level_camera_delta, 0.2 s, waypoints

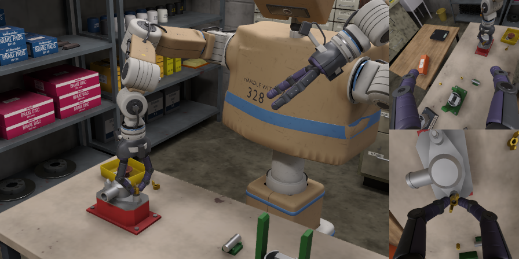R -148 622 1057, 0 100 -1, 80 0 61, 11, tips 0 -14 146, 0 13 146. L 162 307 872, -78 62 -5, 10 20 98, 126, tips 0 75 146, 0 -74 147. Base. Camera 1526, 0 40 92, 100 -1 0

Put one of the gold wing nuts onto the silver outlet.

R500501500500500500506t500496500i500504500 L500500500 B500500500
